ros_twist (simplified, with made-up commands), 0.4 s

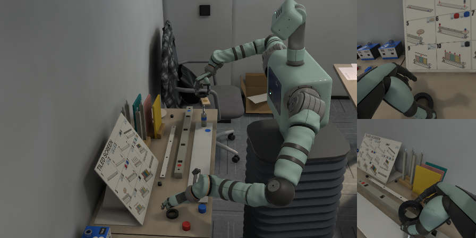R 321 -442 203, 0 58 -81, 100 2 1, 29, tips 13 11 104, 12 68 105, 5 38 52. L 508 208 53, 21 -53 -82, -93 -36 0, 45, tips 13 0 104, 13 -78 105, 5 -37 63. Base. Camera 510 1470 1146, -3 -87 -49, -100 6 -4

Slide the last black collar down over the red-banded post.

right_twist: {linear: {x: -0.005, y: -0.014, z: 0.000}, angular: {x: 0.00, y: 0.00, z: 0.00}}
right_gripper: {position: 0.013}
right_thumb: {thumb_x: 0.000, thumb_y: 0.000, thumb_z: 0.000}
right_index: {index_x: 0.000, index_y: 0.000, index_z: 0.000}
right_middle: {middle_x: 0.000, middle_y: 0.000, middle_z: 0.000}
left_twist: {linear: {x: 0.001, y: -0.001, z: -0.001}, angular: {x: 0.00, y: 0.00, z: 0.00}}
left_gripper: {position: 0.046}
left_thumb: {thumb_x: 0.000, thumb_y: 0.000, thumb_z: 0.000}
left_index: {index_x: 0.000, index_y: 0.000, index_z: 0.000}
left_middle: {middle_x: 0.000, middle_y: 0.000, middle_z: 0.000}
cmd_vel: {linear: {x: 0.000, y: 0.000}, angular: {z: 0.000}}
